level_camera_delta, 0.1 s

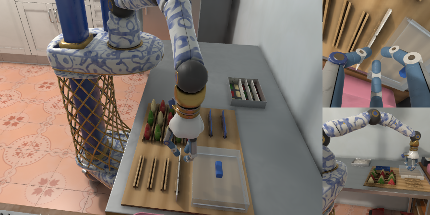R 74 535 504, 0 100 0, 99 0 -12, 19, tips 0 -18 146, 15 9 147, -15 9 147. Base. Camera 629, 1 60 80, 100 -2 0

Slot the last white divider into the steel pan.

R492519487499500500499t500500500i500500500m500500500 B500500500
